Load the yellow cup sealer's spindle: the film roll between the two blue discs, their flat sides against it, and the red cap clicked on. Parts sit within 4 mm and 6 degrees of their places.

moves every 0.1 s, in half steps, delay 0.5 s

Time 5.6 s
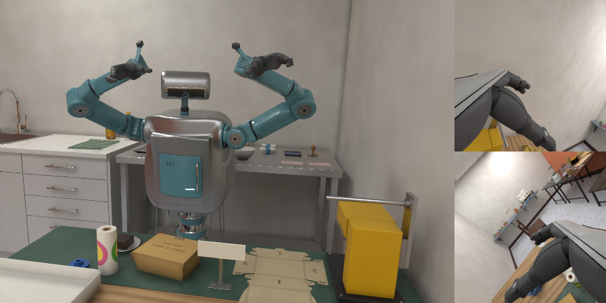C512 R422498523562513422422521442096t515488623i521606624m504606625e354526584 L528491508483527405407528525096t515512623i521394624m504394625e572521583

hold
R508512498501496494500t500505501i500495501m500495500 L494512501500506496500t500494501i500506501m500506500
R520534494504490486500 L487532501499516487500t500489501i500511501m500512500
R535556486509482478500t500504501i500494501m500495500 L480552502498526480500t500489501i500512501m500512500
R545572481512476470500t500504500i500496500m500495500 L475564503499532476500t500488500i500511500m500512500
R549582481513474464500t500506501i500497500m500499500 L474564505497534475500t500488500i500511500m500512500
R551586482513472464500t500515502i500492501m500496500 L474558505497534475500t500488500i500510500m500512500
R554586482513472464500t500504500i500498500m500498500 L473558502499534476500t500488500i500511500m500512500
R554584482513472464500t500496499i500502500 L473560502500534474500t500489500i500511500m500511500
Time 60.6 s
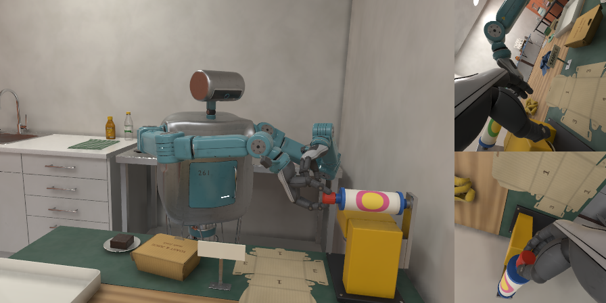C512 R565576462589510456504595530023t516527624i522565625m504566624e458553502 L569582515507590458563529572069t515496624i521411626m504411625e607588603

R517500499m500492498
R513500501
R509500501
R503500502
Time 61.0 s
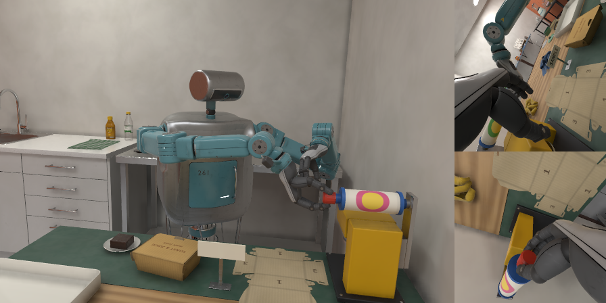C512 R566576461589511456503595530023t516527624i522564624m504565623e459553503 L569582515507590458563529572069t515496624i521411626m504411625e607588603

R501500503
R498500503
R498500503
hold
hold
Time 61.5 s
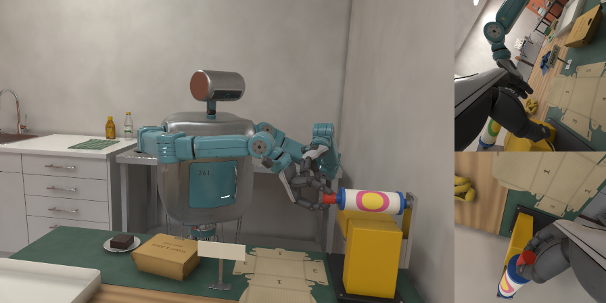C512 R566576462589511456504595530023t516527624i522564624m504565624e458553502 L570582515507590458563529572069t515496624i521411626m504411625e607588603

Rt501515496i499492498m500496499
R501500503t500499500i500499500m500499500
Ri500501500m500501500
Rt500499500i500501500m500502500
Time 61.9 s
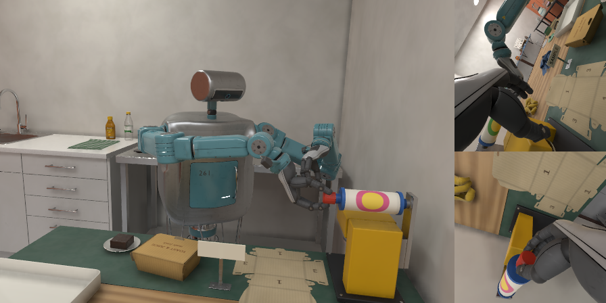C512 R565576462589510456504595530023t516526624i522564624m504565624e457553502 L570582515507591458563529572069t515496624i521411626m504411625e608588603

R500498500t500499500i500502500m500503500
R497498501t500498500i500503500m500503500
R476500504t499492499i500510500m500509500
R453500508t499492500i500511501m500509501
R430496510i500508500m500507501
R416492514
R411482515i499501500m501502500
R412472513e407480491
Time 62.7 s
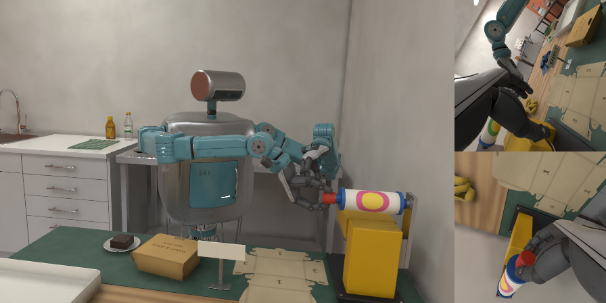C512 R565576462589510456504595530030t516523625i522568625m504568624e457553502 L570582515507590458563529572069t515496624i521411626m504411625e607588603

R428474509e428478498
R451482507e452486501
R476492504e476494501
Rt500501500e493500500
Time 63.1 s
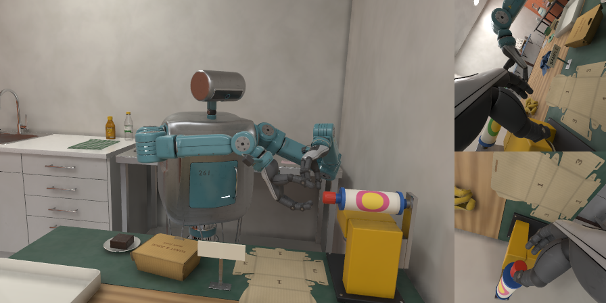C512 R552575464589510456504595530048t515515624i522578625m504577625e441552497 L570582515507590458563529572069t515496624i521411626m504411625e607588603

hold
hold
hold
hold
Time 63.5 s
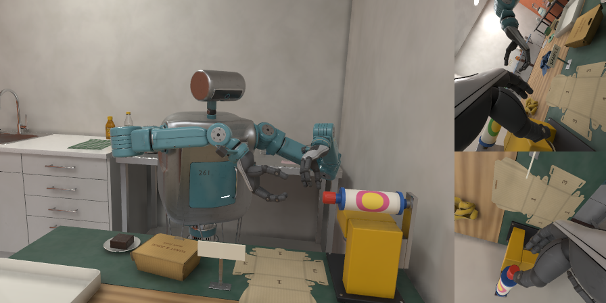C512 R536570467589510456504595530049t515515625i521578625m504578625e425548496 L570582515507590458563529572069t515496624i521411626m504411625e607588603

R500500500
hold
hold
hold
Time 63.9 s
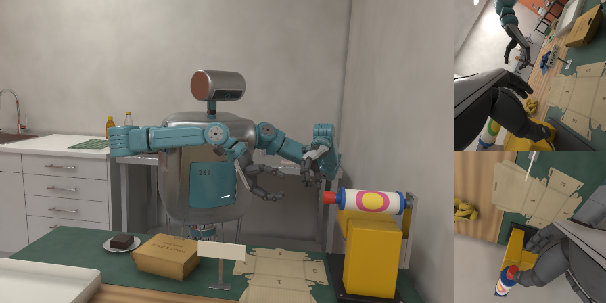C512 R535570467589510456504595530048t515515625i521578625m504578625e424548496 L570582515507591458563529572069t515496624i521411626m504411625e607588603

hold
hold
hold
hold
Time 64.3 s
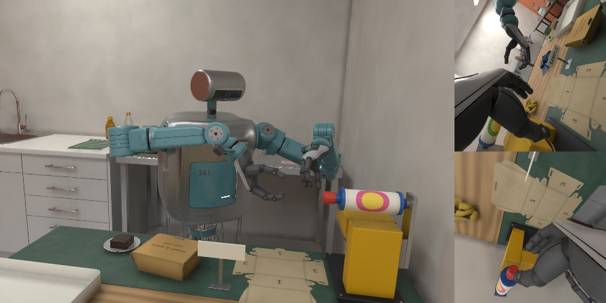C512 R535570467589510456504595530048t515515625i521578625m504578625e424548496 L570582515507590458563529572069t515496624i521411626m504411625e607588603

done
